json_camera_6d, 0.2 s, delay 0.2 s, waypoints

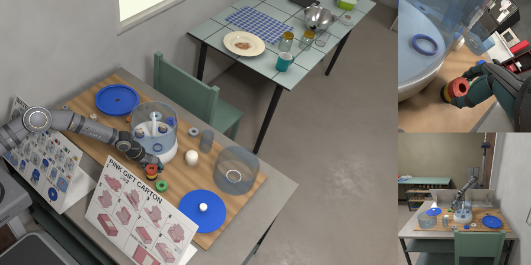R -202 155 1502, -11 64 76, 99 11 4, 44, tips 13 10 105, 20 66 106, 5 66 106. Base. Camera 1317, 11 -65 -75
{"arm": {"position": [-0.202, 0.155, 1.502], "rotation": [0.059, -0.763, 0.644, 0.993, 0.114, 0.044], "gripper": 0.044, "thumb": [0.013, 0.010, 0.105], "index": [0.020, 0.066, 0.106], "middle": [0.005, 0.066, 0.106]}, "base": [0.000, 0.000, 0.000]}

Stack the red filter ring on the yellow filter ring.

{"arm": {"position": [-0.202, 0.154, 1.500], "rotation": [0.059, -0.763, 0.644, 0.993, 0.114, 0.044], "gripper": 0.048, "thumb": [0.013, 0.007, 0.105], "index": [0.021, 0.069, 0.106], "middle": [0.005, 0.069, 0.106]}, "base": [0.000, 0.000, 0.000]}
